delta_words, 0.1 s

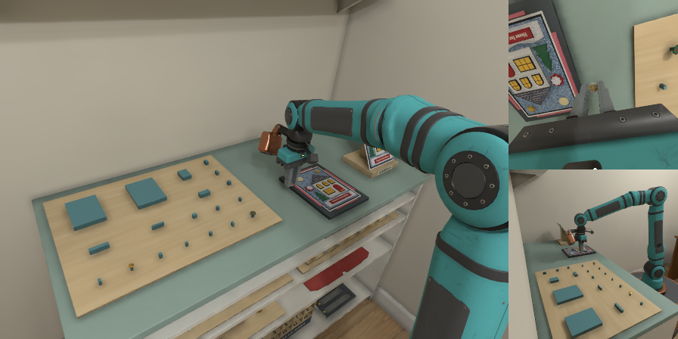R 161 574 818, -1 100 -1, -81 -1 -59, 18. Camera 1417, 4 55 83, 100 -8 0

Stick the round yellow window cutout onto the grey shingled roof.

R right 56 down 6 away 47 tipaway 0 close 2
